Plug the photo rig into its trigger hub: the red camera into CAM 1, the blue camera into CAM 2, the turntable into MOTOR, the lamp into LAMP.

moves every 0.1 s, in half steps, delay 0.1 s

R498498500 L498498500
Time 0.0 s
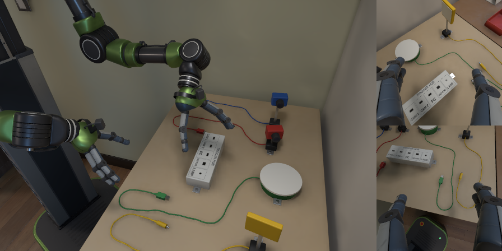C540 R447635377564577497496499400126t500425646i512574647m488574647e328589388 L510627390539574446413511453126t500575645i512426647m488426647e424585462

B501502505
B504508518
B507515534
B510522549
B512527559
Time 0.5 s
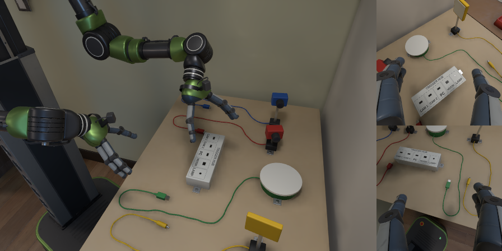C540 R455635386565576502503499400126t500425646i512574647m488574647e334589388 L517627403543575449417512446126t500575645i512426647m488426647e426585468

B513529564
B513529564
B512526560
B510522550
B507515535
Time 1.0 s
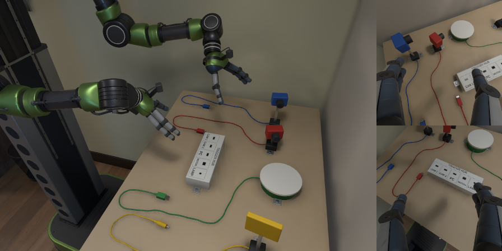C540 R481635423562577516527499404126t500425646i512574647m488574647e362589395 L537628454553574460431511428126t500575645i512426647m488426647e432585494

B503508518
hold
hold
hold
hold
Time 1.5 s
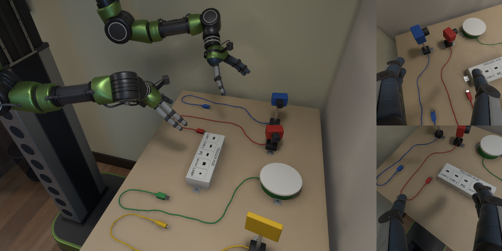C540 R484635430561577519531499405126t500425646i512574647m488574647e369589399 L538627464556574463435511425126t500575645i512426647m488426647e432585502

hold
hold
hold
hold
hold
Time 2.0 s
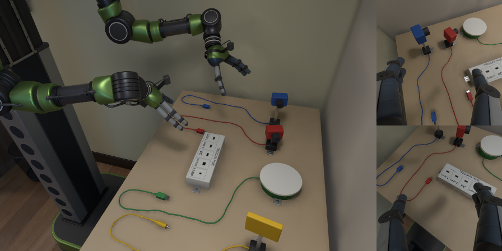C540 R484635430561577519531499405126t500425646i512574647m488574647e369589399 L539627464555574463435511425126t500575645i512426647m488426647e433585502

hold
hold
hold
R497500497498498500500t500501500i500499500m500499500 L496498499500502498500t500499500i500501500m500501500
R493500480494488492500t500509500i500491500m500491500 L484500496504514493500t500491500i500509500m500509500
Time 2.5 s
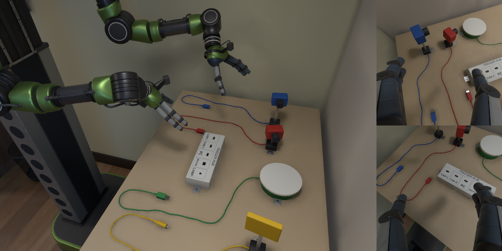C540 R484635430561577519531499405126t500425646i512574647m488574647e369589399 L539627464555574463435511425126t500575645i512426647m488426647e433585502

R486500459489476487500t500512500i500488500m500488500 L473502493508526485500t500488500i500512500m500512500
R481500444484468482500t500511500i500489500m500489500 L464504489511536480500t500489500i500511500m500511500
R481500437481464479500t500510499i500490499m500490499 L460504488514540477500t500489500i500511500m500511500
R481502435477462478500t500511500i500489500m500489500 L458504487516542477500t500489500i500511500m500511500
R481502435474462479500t500511500i500489500m500489500 L460504488517542475500t500489500i500511500m500511500
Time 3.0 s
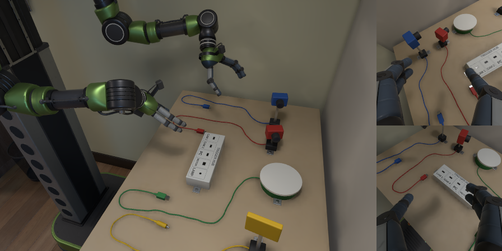C540 R482635421565572524547486413100t500440646i512558647m488558647e368589399 L533628462556571457423524441101t500560646i512442647m488442647e430586502

R481502437474462481500t500512500i500488500m500488500 L462504488517542475500t500489500i500511500m500511500
R482502440472462481500t500511500i500489500m500489500 L462506488519542476500t500489500i500511500m500511500
R482502442472464481500t500511500i500489500m500489500 L464504489520542476500t500489500i500511500m500511500
R483502444469464482500t500511500i500488500m500488500 L464504489520542476500t500489500i500511500m500511500
R483502444469464484500t500512500i500488500m500488500 L464506489522540477500t500489500i500512500m500512500
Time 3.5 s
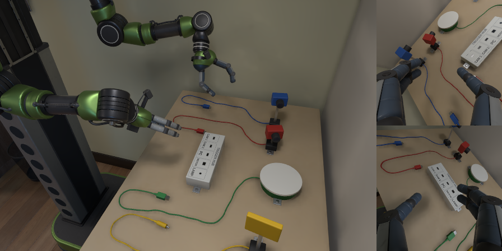C540 R479636408569567529564463433067t500457646i512541647m488541647e367589399 L526629459554568449416544469068t500543646i512458647m488458647e425587501

R485502447467466485500t500512500i500488500m500488500 L466504489522540477500t500488500i500512500m500512500
R485502447466466487500t500512500i500488500m500488500 L468504490524540477500t500488500i500512500m500512500
R484502449464466489500t500503499i500498499m500498499 L468504490526540478500t500494500i500504500m500504500
R486502451464466489500t500512497i500491498m500491498 L469506490526540480500t500491498i500507499m500507499
R485502453463466491500t500503500i500498500m500498500 L469506490528540480500t500496500i500504500m500504500
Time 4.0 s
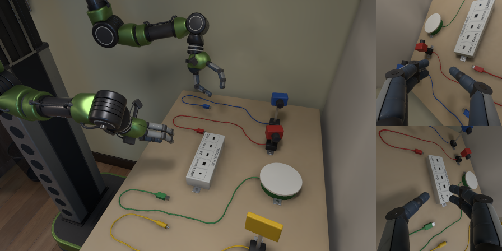C540 R476637397568566531573444461039t500472645i512528646m488528646e368589399 L519630457549568446420560502039t500528646i512472647m488472647e421588501

R487500455462466495500t500511497i500491498m500491498 L471506491528538480500t500492498i500506499m500506499
R488500458462468496500t500500501i500499501m500499501 L471506491529538483500t500483494i500513496m500513496
R488500460461468498500t500505499i500496499m500496499 L473506491529538483500t500497499i500503499m500503499
R489502462463468501500t500512496i500490497m500490497 L475506492531538483500t500504502i500499501m500499501
R490502465462468503500t500502500i500498500m500498500 L477506492531538485500
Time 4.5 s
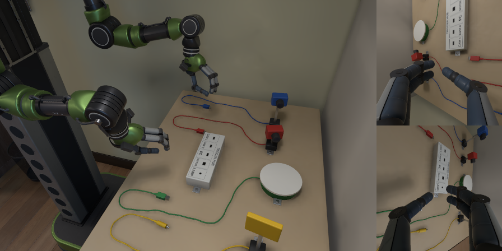C540 R474637388564571529575435495024t500480644i512521646m488521646e369589398 L514632455544573448433565535016t500516643i512482645m488482645e418588500

R490502467462466505500t500494502i500503501m500503501 L477504492533540486500
R491500469463466507500 L479504493532540487500
R493500471463466509500t500494502i500504501m500504501 L479506493532540489500
R494500476464468512500 L481506493531538491500
R493502478464468513500 L481506493533538492500
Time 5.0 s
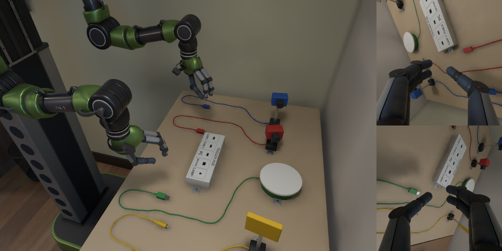C540 R472638382555580523575441530027t500477645i512522646m488522646e372589398 L510633453536581453453559566027t500523646i512478647m488478647e417588498

R493502480465466516500 L483506494533538492500
R495500480467466516500 L485506494533540494500
R496500483469466517500 L485508494532540496500
R495502486468466519500 L487508495532540496500
R497502489470464519500 L489508495533540498500
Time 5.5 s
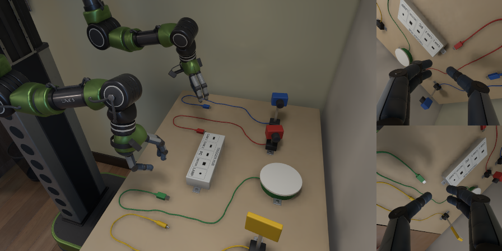C540 R471639377541590515569459559028t500477646i512522646m488522646e376589397 L507635452528589464477543587027t500523646i512478647m488478647e418588496

R499502489470464521500 L489508495533542498500
R498502491472462522500 L491508496531542500500
R498502493474462522500 L491506496531542500500
R499502496476462523500 L493508496531542502500
R499502498478464523500 L493508496528542503500
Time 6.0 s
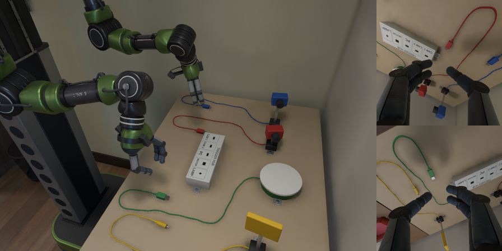C540 R471640375524597505555482582028t500477646i512522646m488522646e381589397 L505637451520595478504522598027t500523646i512478647m488478647e420587493

R498502500480466522500 L495508497528542503500
R500500500483470518500 L497508497526542502500
R500500500489480512500 L497508497524540504500
L498508500522534503500
R498500501498496501500 L498504500514524503500
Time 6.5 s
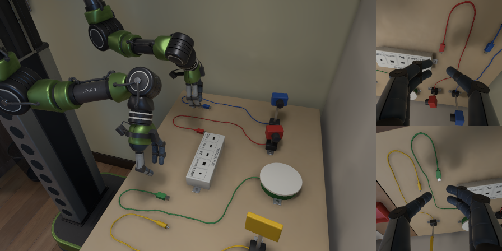C540 R471640374512599496538499593028t500477646i512522646m488522646e384588398 L504639451513599491533504594027t500523646i512478647m488478647e422587491

L498502500508514502500
R498498501
hold
L498498501
hold
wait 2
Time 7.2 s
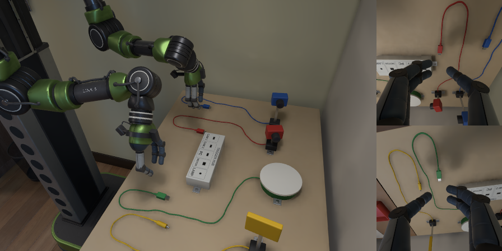C540 R471640374512599496537500593028t500477646i512522646m488522646e384588398 L504640451511599495540500592027t500523646i512478647m488478647e422587490

hold
R496498501 L496498501
hold
hold
L498498501
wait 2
R498502501 L498502501
R498514501e504516499 L498514501e500516500
R498532501e504534499 L498532501e500534498
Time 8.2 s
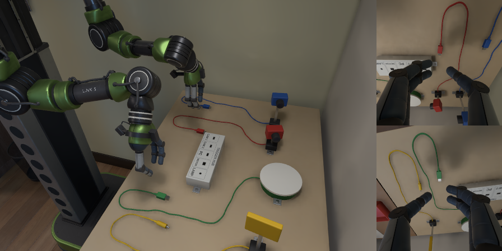C540 R470640374512599496537500593028t500477646i512522646m488522646e384588398 L504640451511599495540500592027t500523646i512478647m488478647e422587490

R498550500e504548499 L498550501e502548499
R500564500e502554499 L500564500e502554499
R500564500e502556500 L500566500e502556499
R500562502e502556500 L498562500e500556498
R498556501e502556500 L498556501e500556500
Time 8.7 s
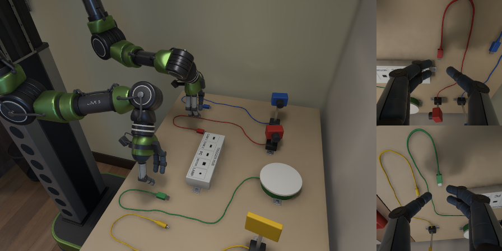C540 R470651374512599496537500593028t500477646i512522646m488522646e384597398 L504651451511599495540500592027t500523646i512478647m488478647e422595490

R498554501e502556500 L498554501e500556500
R498552501e502556500 L498550501e500556498
R498542500e502556499 L498542501e502556499
R498526500e502540499 Le502540499
hold
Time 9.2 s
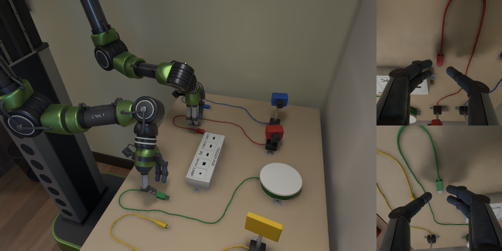C540 R470662374512599496537500593028t500477646i512522646m488522646e384608398 L504662451511599495540500592027t500523646i512478647m488478647e422607490

hold
hold
hold
L502526500500498500500
L506548500
L506560500
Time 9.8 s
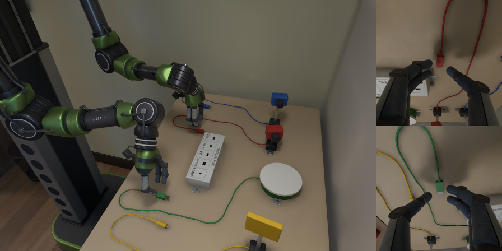C540 R470663374512599496537500593028t500477646i512522646m488522646e384611398 L504663451511599495540500592027t500523646i512478647m488478647e422610490

L504554501499498498500
L500542500
L498530501
hold
hold
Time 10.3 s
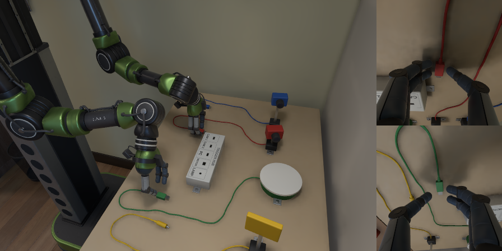C540 R470663374512599496537500593028t500477646i512522646m488522646e384611398 L505673451511599495539500592027t500523646i512478646m488478647e423609489

hold
Lt500496500i500502501m500504500
Lt500495500i500503501m500505500
Lt500495500m500505500
Lt500495500i500504501m500505500
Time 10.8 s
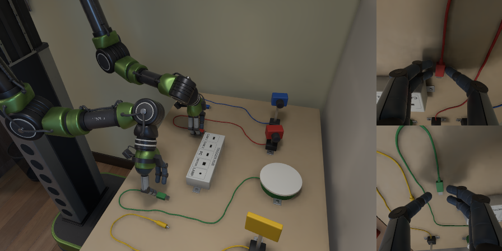C540 R470663374512599496537500593028t500477646i512522646m488522646e384611398 L505673451511599495539501592022t500520646i512479646m488482647e423609489

L499508504t500495500m500505500
Lt500495500i500504501m500505500
Lt500495498i500503499m500504498
Lt500486493i500511496m500512495
Lt500477487i500519492m500519491
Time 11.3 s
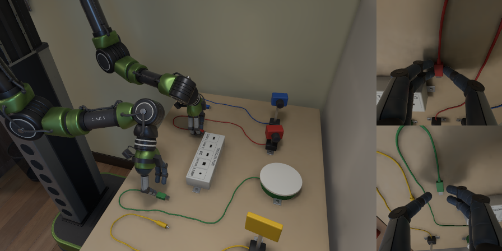C540 R470663374512599496537500593028t500477646i512522646m488522646e384611398 L505673451511599494539501592015t500515646i512481646m488485647e423609489

Lt500476487i500520493m500522490
Lt500478488
hold
hold
L497490505491490502500
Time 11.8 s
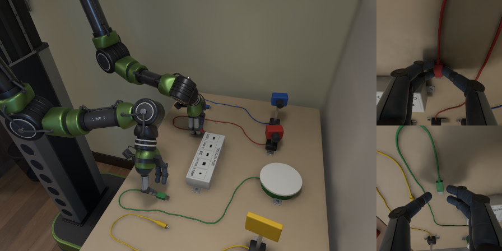C540 R470663374512599496537500593028t500477646i512522646m488522646e384611398 L505674451511599494539501592012t500513644i512482645m488485646e423609489

L494476507479480503500
L492464506468470502500
L488456505465468501500t500484493i500514495m500519492
L482458506462466503500t500486494i500512496m500517493
L480460507460466502500
